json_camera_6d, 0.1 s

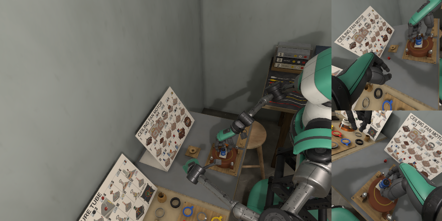R 309 212 1324, 10 84 54, -98 0 19, 23, tips 15 21 124, 15 74 125, 7 44 72, -10 41 61, -22 40 57. L 159 301 1185, 31 64 71, 32 63 -71, 0, tips 15 -37 124, 16 -57 125, 6 -44 74, -10 -40 66, -21 -39 60. Base. Camera 1235, -13 -71 -70
{"right": {"position": [0.309, 0.212, 1.324], "rotation": [-0.160, 0.545, -0.823, -0.982, -0.001, 0.189], "gripper": 0.023, "thumb": [0.015, 0.021, 0.124], "index": [0.015, 0.074, 0.125], "middle": [0.007, 0.044, 0.072], "ring": [-0.010, 0.041, 0.061], "little": [-0.022, 0.040, 0.057]}, "left": {"position": [0.159, 0.301, 1.185], "rotation": [0.896, -0.445, 0.011, 0.322, 0.630, -0.706], "gripper": 0.000, "thumb": [0.015, -0.037, 0.124], "index": [0.016, -0.057, 0.125], "middle": [0.006, -0.044, 0.074], "ring": [-0.010, -0.040, 0.066], "little": [-0.021, -0.039, 0.060]}, "base": [0.000, 0.000, 0.000]}

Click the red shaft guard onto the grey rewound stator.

{"right": {"position": [0.309, 0.212, 1.324], "rotation": [-0.160, 0.546, -0.823, -0.982, -0.003, 0.189], "gripper": 0.024, "thumb": [0.015, 0.020, 0.124], "index": [0.015, 0.074, 0.125], "middle": [0.007, 0.044, 0.074], "ring": [-0.010, 0.041, 0.065], "little": [-0.022, 0.040, 0.058]}, "left": {"position": [0.159, 0.301, 1.185], "rotation": [0.896, -0.445, 0.011, 0.322, 0.630, -0.706], "gripper": 0.000, "thumb": [0.015, -0.037, 0.124], "index": [0.015, -0.057, 0.125], "middle": [0.006, -0.044, 0.075], "ring": [-0.010, -0.040, 0.066], "little": [-0.021, -0.039, 0.060]}, "base": [0.000, 0.000, 0.000]}
